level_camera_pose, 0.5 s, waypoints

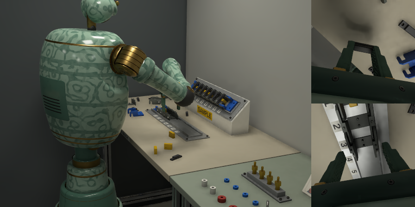R 76 660 2193, 0 100 1, 92 0 38, 69. L -217 673 2384, -1 100 0, 88 1 -47, 33. Base. Camera 727, 0 28 96, 100 0 0
R519665798500600501592500538069 L446668846499600500588501453033 B500500500

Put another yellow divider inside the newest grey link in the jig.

R519663773500600501591500542038 L470661833498600501598502482023
